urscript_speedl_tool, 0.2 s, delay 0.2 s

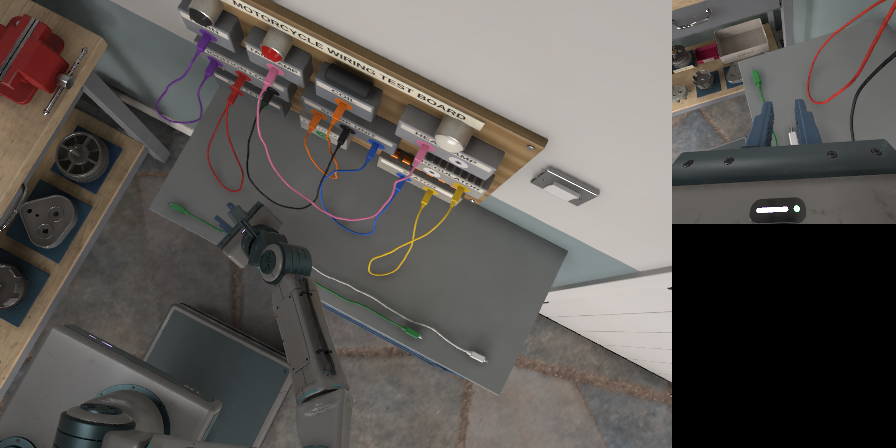R -205 1233 211, -56 67 49, 67 1 75, 23. Base. Camera 1335, 0 99 16, 100 0 0

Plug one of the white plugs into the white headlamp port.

speedl(in_tool([-0.070, 0.005, 0.029, 0.07, 0.00, -0.08]), a=5)
rq_move(201)
set_base([0.000, 0.000, 0.00])
